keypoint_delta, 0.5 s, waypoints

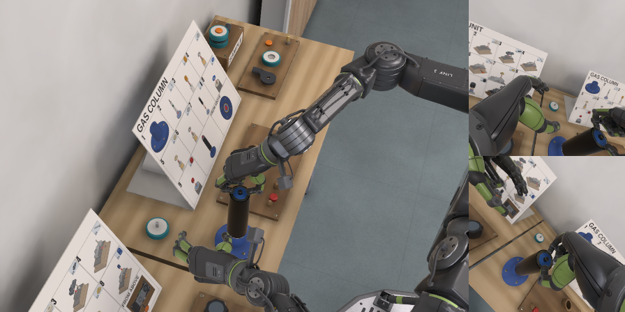R 61 1218 859, 0 100 1, -100 0 4, 15, tips 17 25 107, 18 66 108, 7 44 68, -10 42 60, -21 40 55. L -16 1189 721, -8 53 84, 100 1 9, 73, tips 15 -3 124, 24 -91 125, 6 -91 125, -10 -40 66, -22 -39 59. Base. Camera 1427, 3 78 62, 100 -4 0

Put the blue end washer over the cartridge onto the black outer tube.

R500500500506500500494500500t499496500i499505500m500500499r500500500l500500500 L500500500504500500496500500i500501500m500500500r500500500l501500499 B500500500
